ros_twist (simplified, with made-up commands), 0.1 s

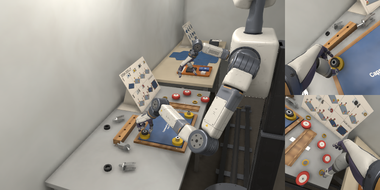R 428 -425 186, -24 0 -97, 97 2 -24, 96, tips 15 -12 123, 21 106 124, 4 106 125, -13 107 122, -28 104 102. L 533 163 59, 0 -1 -100, -100 7 0, 31, tips 15 -15 124, 15 -79 126, 7 -44 68, -10 -40 59, -21 -39 54. Base. Camera 78 1219 847, 36 -82 -44, -92 -38 -4

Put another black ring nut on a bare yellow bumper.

right_twist: {linear: {x: 0.000, y: 0.000, z: 0.000}, angular: {x: 0.00, y: 0.00, z: 0.00}}
right_gripper: {position: 0.096}
right_thumb: {thumb_x: 0.000, thumb_y: 0.000, thumb_z: 0.000}
right_index: {index_x: 0.000, index_y: 0.000, index_z: 0.000}
right_middle: {middle_x: 0.000, middle_y: 0.000, middle_z: 0.000}
right_ring: {ring_x: 0.000, ring_y: 0.000, ring_z: 0.000}
right_little: {little_x: 0.000, little_y: 0.000, little_z: 0.000}
left_twist: {linear: {x: 0.000, y: 0.000, z: 0.000}, angular: {x: 0.00, y: 0.00, z: 0.00}}
left_gripper: {position: 0.031}
left_thumb: {thumb_x: 0.000, thumb_y: 0.000, thumb_z: 0.000}
left_index: {index_x: 0.000, index_y: 0.000, index_z: 0.000}
left_middle: {middle_x: 0.000, middle_y: 0.006, middle_z: 0.014}
left_ring: {ring_x: 0.000, ring_y: 0.000, ring_z: 0.000}
left_little: {little_x: 0.000, little_y: 0.000, little_z: 0.000}
cmd_vel: {linear: {x: 0.000, y: 0.000}, angular: {z: 0.00}}
